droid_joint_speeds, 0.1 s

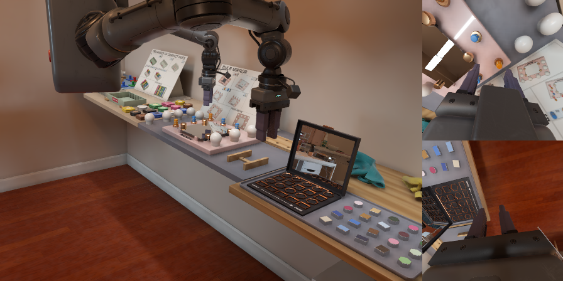R joints 128 62 -127 113 -82 15 28, 430 -370 242, 0 0 -100, -95 -32 0, 30. L joints 101 53 -120 75 -72 12 -97, 537 456 124, 0 0 -100, 50 87 0, 56. Torso joints 497. Base. Camera -4 -1192 543, 31 89 -33, 95 -31 5

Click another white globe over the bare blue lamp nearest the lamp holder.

[0.03, 0.00, 0.01, 0.00, -0.03, 0.03, -0.01, 0.68, 0.19, 0.10, -0.50, -0.47, 0.20, 0.37, -0.36, 0.40, -0.015, 0.000, 0.000, 0.00]
